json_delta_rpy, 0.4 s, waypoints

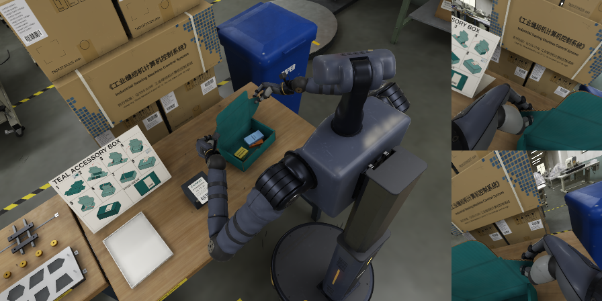R 623 -134 976, 20 83 -52, 97 -23 0, 0, tips 15 39 124, 24 50 125, 9 52 126, -10 42 56, -22 42 51. L 574 158 978, 47 -71 -53, -84 -54 -1, 0, tips 14 -37 124, 24 -49 125, 6 -52 126, -10 -41 58, -22 -41 53. Base. Camera -263 525 2047, 55 -27 -79, -60 -79 -14

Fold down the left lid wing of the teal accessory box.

{"right": {"position": {"x": -15.2, "y": 8.6, "z": -1.0}, "rotation": {"roll": -1.3, "pitch": 0.2, "yaw": -16.1}, "thumb": {"thumb_x": 2.2, "thumb_y": 17.2, "thumb_z": -7.0}, "index": {"index_x": -2.0, "index_y": -6.4, "index_z": -2.9}, "middle": {"middle_x": -3.5, "middle_y": -12.2, "middle_z": -6.5}, "ring": {"ring_x": -0.2, "ring_y": 0.2, "ring_z": -0.1}, "little": {"little_x": 0.7, "little_y": -0.8, "little_z": 0.6}}, "left": {"position": {"x": -12.6, "y": -12.6, "z": -1.6}, "rotation": {"roll": 0.8, "pitch": 1.0, "yaw": 15.9}, "thumb": {"thumb_x": 2.6, "thumb_y": -18.7, "thumb_z": -7.0}, "index": {"index_x": -3.4, "index_y": 9.0, "index_z": -3.9}, "middle": {"middle_x": -1.0, "middle_y": 9.9, "middle_z": -6.0}, "ring": {"ring_x": 0.0, "ring_y": -1.2, "ring_z": -1.4}, "little": {"little_x": 0.2, "little_y": -0.5, "little_z": -0.9}}}
